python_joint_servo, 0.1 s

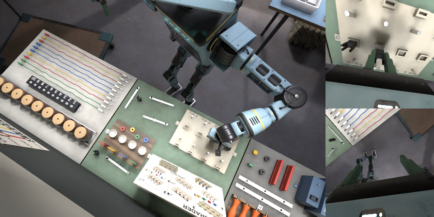R joints 144 67 -83 115 -62 116 -125, 361 -337 381, 0 0 -100, 0 -100 0, 110. L joints 118 100 -109 118 83 -79 38, 316 515 72, 0 0 -100, 33 -94 0, 24. Torso joints 441. Base. Camera 627 446 1107, -20 -23 -95, -76 66 0
right.servo_j([2.513, 1.165, -1.453, 2.004, -1.075, 2.019, -2.173])
right.gripper.move(0.110)
left.servo_j([2.056, 1.746, -1.895, 2.064, 1.443, -1.376, 0.671])
left.gripper.move(0.024)
torso.move(0.441)
base.move(0.000, 0.000, 0.000)

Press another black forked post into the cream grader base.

right.servo_j([2.527, 1.167, -1.476, 2.007, -1.074, 2.010, -2.178])
left.servo_j([2.067, 1.744, -1.931, 2.053, 1.430, -1.356, 0.666])
left.gripper.move(0.000)
torso.move(0.442)
